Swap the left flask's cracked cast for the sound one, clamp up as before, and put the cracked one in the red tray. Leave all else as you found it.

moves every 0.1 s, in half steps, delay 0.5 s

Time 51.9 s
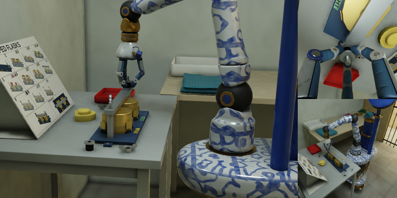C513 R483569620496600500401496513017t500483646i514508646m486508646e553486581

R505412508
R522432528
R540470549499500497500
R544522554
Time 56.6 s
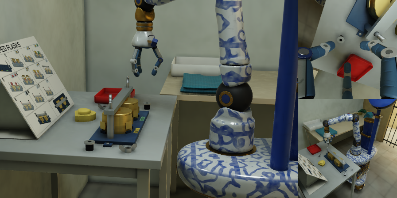C513 R496558631499600501401499513058t500463646i532519646m468519647e558485580

R461526406498500499500
R460528410
R466524424
R476518444498498499500
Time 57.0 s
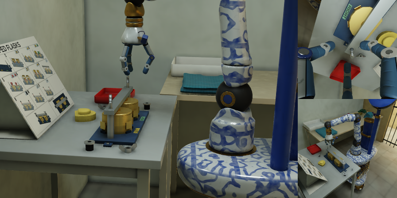C513 R488556611501600501401501513058t500463646i532519646m468519647e560484576

R488510471
hold
hold
hold
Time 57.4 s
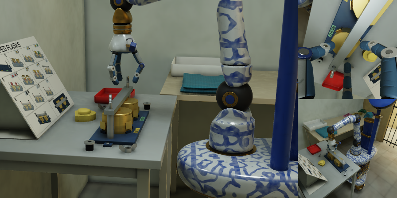C513 R479561589503600500401502513058t500463646i532519646m468519647e555485575

hold
hold
R500522500499502502500
R498544499
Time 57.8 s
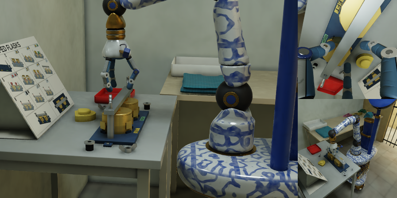C513 R477563584503600500401503512058t500463646i532519646m468519647e553485575

R499546502
R500534500
R500518500
hold
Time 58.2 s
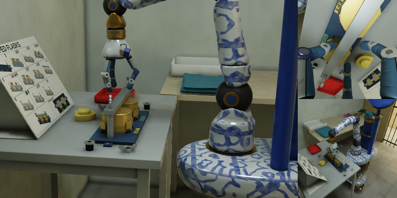C513 R477563584503600500401503512058t500463646i532519646m468519647e554485575

hold
hold
Rt500505500i496497500m505497500
Rt500511500i491495500m510494500
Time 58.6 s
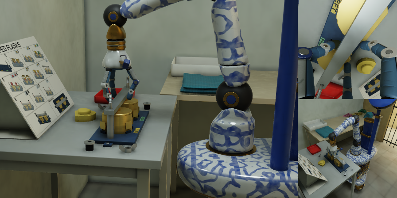C513 R476572584503600499401503513058t500463646i532519646m468519647e552486576

Rt500511500i490494500m510494500
Rt500501500i498499500m502499500
Rt500504498i495497498m505497497
Rt500509496i490494495m510493495
Rt500513495i487491494m514491494
Ri491492495m510492495
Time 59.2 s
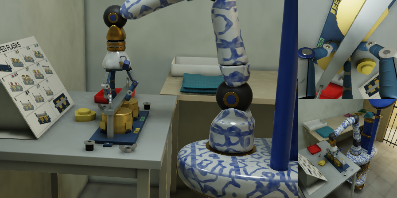C513 R476572584502600499401502513045t500470647i527515646m474515647e552486576

Rt500515495i493492497m507491497
Rt500516495i495491498m504491498
Ri496491498m503490498
Rt500514495i496490497m503489497
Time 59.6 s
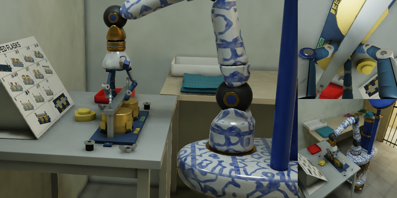C513 R476572584502600499401502513035t500472646i520513644m480513645e552486576

hold
R500486500i497489497
R500460500
R502430501i498489497m502489497
R503408499
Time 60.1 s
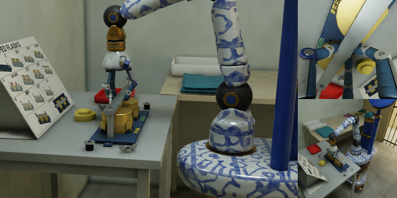C513 R476572584502600499401502513031t500472646i517513644m484513644e552486576

R518414497i491493495m509493495
R544448490
R564494486
R566542485i495493496m505492496
R562572488499500497500
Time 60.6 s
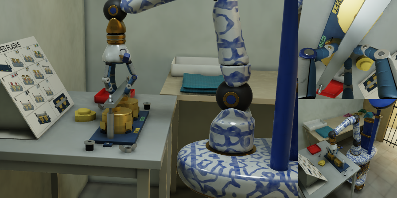C513 R476565584502600499401502513031t500471647i518512644m484512644e554485575

R560582488i497492497m503491497e534500477
R560582488
R560582488
R558582487
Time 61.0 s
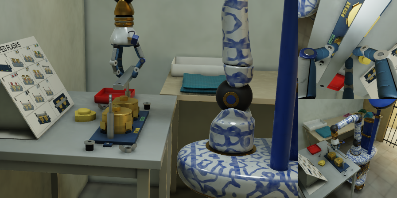C513 R486555582502600499401502513027t500472647i514512643m487513643e566484570

R555578488
R544568490
R528552494t500515494i498491498m502490497
R511536498
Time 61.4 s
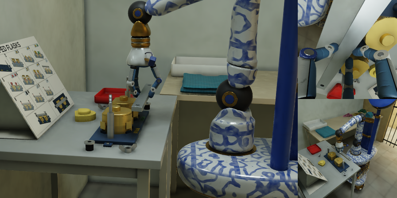C513 R497571580502600499401503513027t500471647i514512643m487512643e571484567

R503520499
R500510500
hold
hold
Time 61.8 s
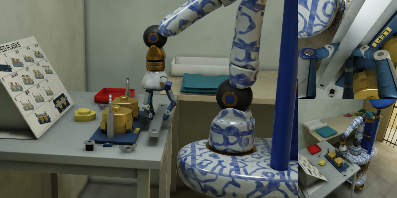C513 R508588578503600499401503513027t500471647i514512643m487512643e575484566

hold
hold
R500504500
R500508500i499490497m501490497
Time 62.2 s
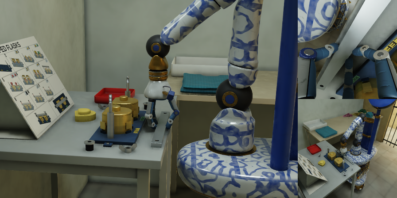C513 R510594578503600499401503513027t500471647i514512643m487512643e572484567

R500498500
hold
hold
Ri500491498m501490498
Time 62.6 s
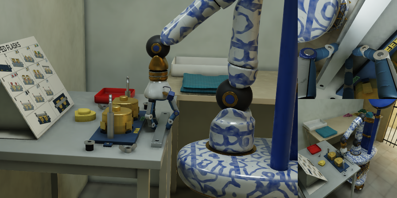C513 R510595578503600499401503513027t500471647i514512643m487512643e572484567

hold
hold
R500500500t500513495i499493499m501492498
Rt500506498i500497499m500496499
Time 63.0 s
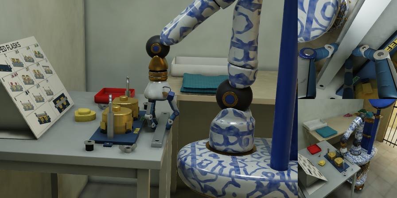C513 R510595577503600499401503513027t500471646i514512643m487512643e572484567

Rt500499500i501500500m499500500
Rt500499500i501500500
Rt500499500i502501500m498501500
Rt500498500i503501500m497501500
Rt500496500i506502501m494502501
Rt500493500i513505502m486505502
Rt500496500i512504503m487504503
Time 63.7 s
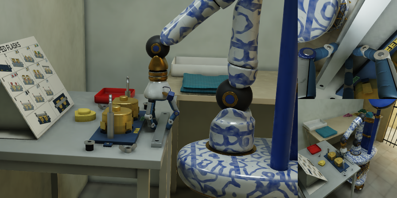C513 R509595577503600499401503513030t500469647i515513643m486513643e572484567

Rt500499500i509503502m490503502
hold
Ri503500501
Rm498500501
hold
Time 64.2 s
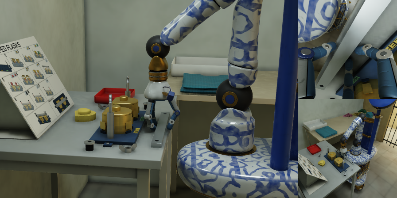C513 R510595577503600499401503513041t500465647i521515644m480515644e572484567

hold
R500472500498498499500t500496500i504503500m495503500
R494440498498492499500t500491500i509505500m488506500
R480416494500480500500t500486500i513508500m486508500
R464406489500468500500t500483500i515509500m485508500
R446408484500452500500t500484500i514508500m487508500
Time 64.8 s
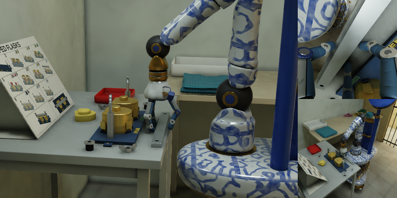C513 R510595577503600499401503513055t500464647i531518647m470518646e572484567

R432416480499436502500
R418428476499424502500
R411442472499418502500
R410472471499416502500i501501500
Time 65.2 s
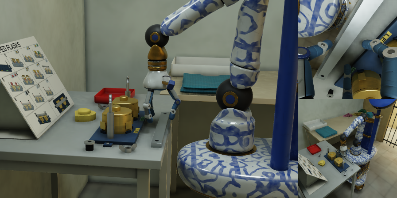C513 R507581577503600499400503503079t500452647i541524647m458524647e578485565

R416504472498420503500
R445550482498448503500
R475586491500476504500
R495590497
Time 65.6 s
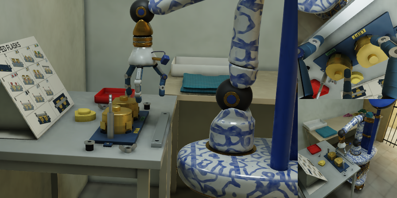C513 R495566573502600500407502463104t500440647i551530647m448530647e572484568

R501572498
R501548498
R500528500500500500500
hold
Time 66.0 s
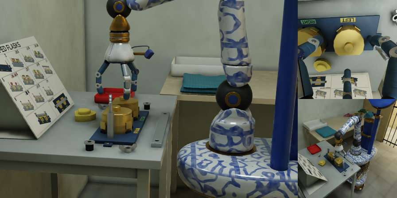C513 R479566567501600500437501422105t500439647i552530647m448531647e557485572

hold
hold
R500500500t500506500i496498500m504498500
hold
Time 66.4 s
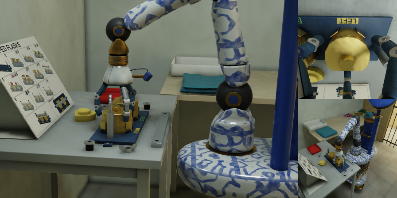C513 R478582567500600500440500420105t500439647i552530647m448531647e551485573

Ri496498500m504497500
Ri496497500m504497500
Ri496497500m504497500
Rt500501500i496497500m504498500
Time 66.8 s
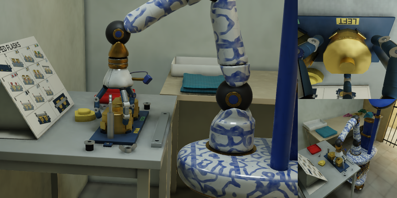C513 R478583567500600500440500420105t500439647i552530647m448531647e551486573

Rt500502500i496498500m504498500
Rt500503500i496498500m504498500
Rt500504500i496498500m504498500
Rt500504500i496498500m500500499
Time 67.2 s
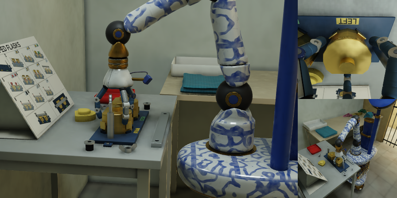C513 R478583567500600500440500420094t500445647i547527647m453527647e551486573

Rt500504500i500500499m499500500
Rt500505500i501500500
Rt500504499i493496499m507496499
Rt500514498i480488497m520489497
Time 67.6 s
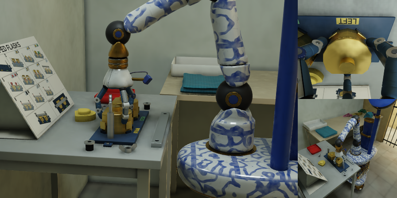C513 R478583567500600500440500420085t500448647i543525647m456525647e551486573

Rt500523495i469482491m531482492
Rt500525494i467481489m532482490
Rt500525494
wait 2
R500472500
R494444501
R483416504
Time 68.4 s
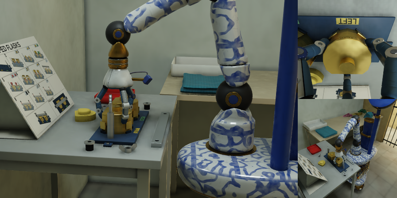C513 R478583567500600500440500420080t500452646i541524646m458524646e551486573

R471402505
R452412508
R437442509
R429502511
R431552511
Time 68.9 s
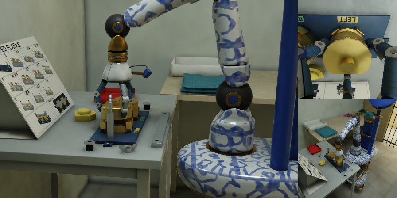C513 R477574567500600500440500420080t500452646i541523646m458524646e553485573

R435576508
R438578508
R442582508
R451580506
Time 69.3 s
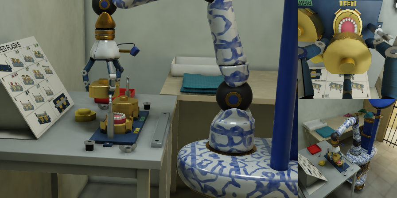C513 R466562568500600500440500420080t500452646i541524646m458524646e548486574

R467564503
R485544502
R494526501501498503500
R500512500
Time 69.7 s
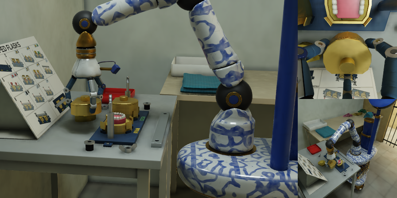C513 R453578570501600500440501420080t500452646i541524646m458524646e531492577

R501502498
hold
Rm532483491
hold
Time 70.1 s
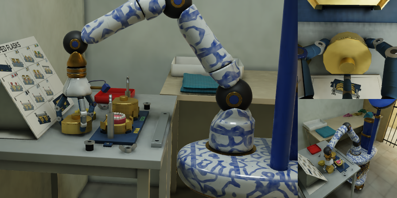C513 R446592571501600500440501420080t500452646i541524646m458524646e521498578

R500494500
hold
R500496500
hold
R500494500
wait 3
Rt500523495i469483490m531484491
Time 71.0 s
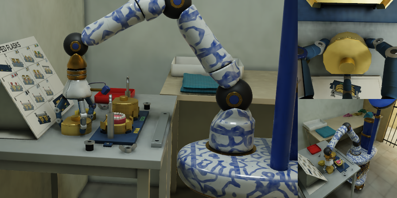C513 R446592571500600500440500420080t500452646i541523646m458524646e520499579

R500500500t500511498i484492497m515492497
Rt500499500i500500501m500500501
Ri501500500m499500500
Rt500499500i501501500m499501500
Rt500499500i501501500m499501500
Rt500497500i502501500m498501500
Rt500491500i508505500m493504500
Rt500493500i507504500
Ri504503500m496502500
hold
R502486501
R503464499
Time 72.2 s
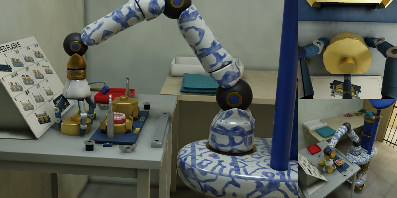C513 R446592571500600500440500420091t500446646i546526647m453527647e520499579

R506438499
R513416499
R531408496
R552414493498502499500
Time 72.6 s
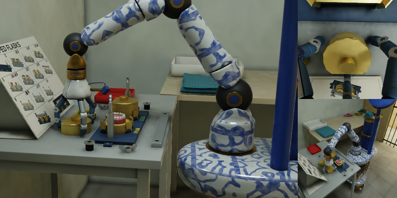C513 R446592571500600500440500420100t500442646i550529647m450529647e520499579

R568422491
R575428491
R577448487
R580476487501502498500
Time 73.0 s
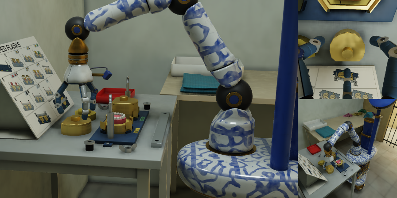C513 R449576570500600500441500420100t500442646i550529647m450529647e528494577

R569518489
R552560493
R531576496
R518564497
